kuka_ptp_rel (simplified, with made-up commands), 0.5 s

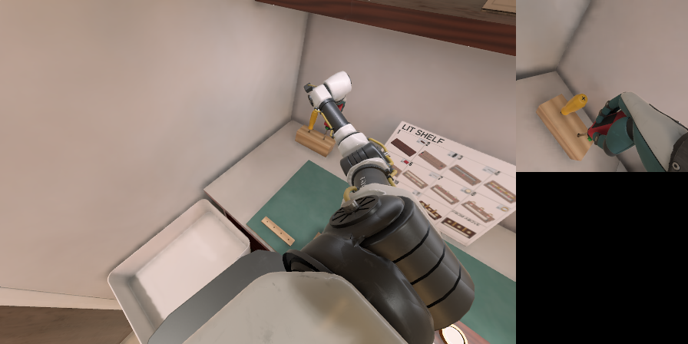R joints 25 54 63 20 -71 39, 418 -735 199, -8 -6 -99, 49 -87 1, 24, tips 14 28 123, 21 58 123, 2 77 126, -13 73 122, -29 69 109. Torso joints 416. Base. Head -38 52. Camera 53 -54 711, 48 -37 -79, -61 -79 0

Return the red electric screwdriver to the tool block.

PTP_REL {A1 -0.35, A2 -2.61, A3 -4.15, A4 -2.17, A5 4.63, A6 0.08}
GRIP(9.3)
SET_thumb({thumb_x 0.0, thumb_y -4.2, thumb_z 3.7})
SET_middle({middle_x -0.3, middle_y 2.0, middle_z 1.0})
SET_ring({ring_x -0.6, ring_y 1.0, ring_z -0.1})
